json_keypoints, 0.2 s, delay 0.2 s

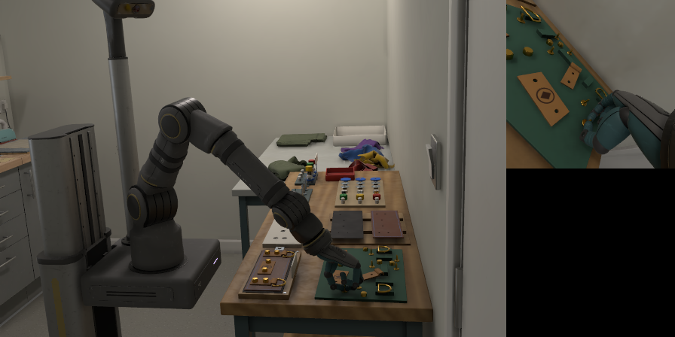R 533 -147 7, 0 0 -100, 100 1 0, 0, tips 15 32 90, 16 45 91, 6 37 57. Base. Camera 585 -1309 546, -19 96 -22, 98 19 -6
{"arm": {"points": [532.6, -146.7, 127.5, 522.7, -146.8, 7.4, 542.7, -146.7, 7.5], "thumb": [14.8, 32.5, 90.0], "index": [15.8, 45.0, 91.2], "middle": [5.5, 36.6, 56.7]}, "base": [0.0, 0.0, 0.000]}

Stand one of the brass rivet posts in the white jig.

{"arm": {"points": [532.7, -146.9, 132.3, 522.8, -147.1, 12.3, 542.8, -146.9, 12.3], "thumb": [14.7, 34.4, 89.1], "index": [15.8, 44.0, 91.2], "middle": [5.4, 36.6, 56.6]}, "base": [-0.1, 0.0, 0.000]}
